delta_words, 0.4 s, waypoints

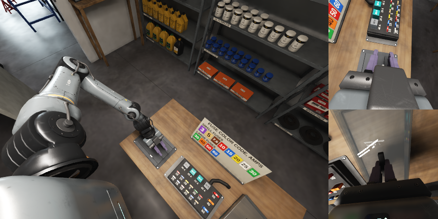R 375 837 -188, 0 100 0, 57 0 -82, 13. L -11 776 163, 49 70 -51, -72 0 -70, 31. Base. Camera 892, 0 88 48, 100 0 0

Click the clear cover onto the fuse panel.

R left 3 up 74 away 3 cw 9 close 13 L right 0 tipaway 0 B500500500
